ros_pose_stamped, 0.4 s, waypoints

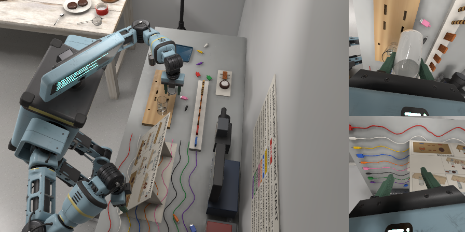R 390 -366 236, 13 2 -99, -25 97 -1, 72. L 482 275 162, 0 -1 -100, 100 1 0, 56. Base. Camera 629 -853 1492, -7 59 -80, 99 15 2
right_pose: {position: {x: 0.3902, y: -0.3655, z: 0.2355}, orientation: {x: -0.128, y: 0.990, z: 0.003, w: 0.066}}
right_gripper: {position: 0.0720}
left_pose: {position: {x: 0.4821, y: 0.2752, z: 0.1619}, orientation: {x: 0.704, y: 0.711, z: -0.002, w: 0.004}}
left_gripper: {position: 0.0557}
base: {forward: 0.0000, left: 0.0000, turn_left: 0.000}

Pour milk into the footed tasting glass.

right_pose: {position: {x: 0.3899, y: -0.3656, z: 0.2354}, orientation: {x: -0.128, y: 0.990, z: 0.003, w: 0.066}}
left_pose: {position: {x: 0.4378, y: 0.3186, z: 0.1241}, orientation: {x: 0.707, y: 0.703, z: 0.052, w: -0.053}}
left_gripper: {position: 0.0467}
base: {forward: -0.0001, left: 0.0001, turn_left: 0.000}
